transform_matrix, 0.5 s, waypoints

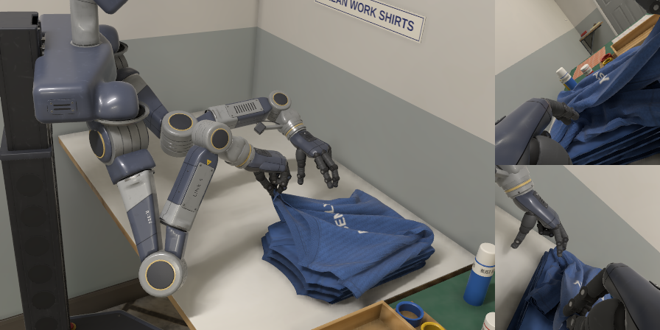R 435 -235 980, 29 3 -96, 95 12 29, 0, tips 13 41 125, 25 50 126, 6 52 125, -10 43 56, -22 42 51. L 600 -111 914, 17 -33 -93, -41 83 -37, 96, tips 15 11 123, 23 -103 125, 7 -105 126, -10 -40 67, -21 -39 60. Base. Camera -3 -1368 1692, 27 84 -47, 96 -27 7
right matrix: -0.119 0.951 0.286 0.435 0.993 0.116 0.029 -0.235 -0.006 0.287 -0.958 0.980; gripper: 0.000; thumb: 0.013 0.041 0.125; index: 0.025 0.050 0.126; middle: 0.006 0.052 0.125; ring: -0.010 0.043 0.056; little: -0.022 0.042 0.051
left matrix: -0.895 -0.413 0.170 0.600 -0.446 0.831 -0.333 -0.111 -0.003 -0.374 -0.928 0.914; gripper: 0.096; thumb: 0.015 0.011 0.123; index: 0.023 -0.103 0.125; middle: 0.007 -0.105 0.126; ring: -0.010 -0.040 0.067; little: -0.021 -0.039 0.060
base: 0.000 0.000 0.000

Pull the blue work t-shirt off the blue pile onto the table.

right matrix: -0.119 0.951 0.285 0.435 0.993 0.115 0.029 -0.235 -0.006 0.287 -0.958 0.980; thumb: 0.017 0.062 0.116; index: 0.021 0.039 0.121; middle: 0.006 0.045 0.121; ring: -0.010 0.042 0.056
left matrix: -0.902 -0.407 0.147 0.606 -0.433 0.847 -0.308 -0.118 0.001 -0.342 -0.940 0.916; gripper: 0.061; thumb: 0.015 -0.006 0.124; index: 0.023 -0.077 0.126; middle: 0.007 -0.081 0.126; little: -0.021 -0.039 0.059
